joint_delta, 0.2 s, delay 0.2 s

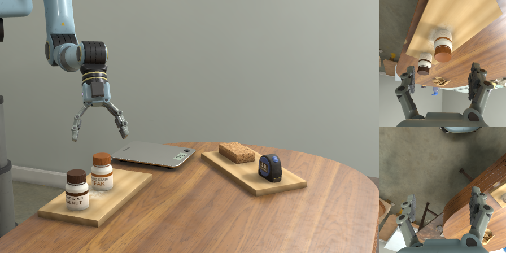R joints 29 0 85 0 -115 0, 516 -241 399, 0 0 -100, 0 100 0, 104. L joints 14 -2 89 3 -73 -10, 563 207 327, 50 -8 -86, 18 98 1, 104. Torso joints 706. Camera 2042 -255 828, -86 42 -29, 43 90 1

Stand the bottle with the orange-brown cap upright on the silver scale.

R500500501500500500500 L512501381504607494477
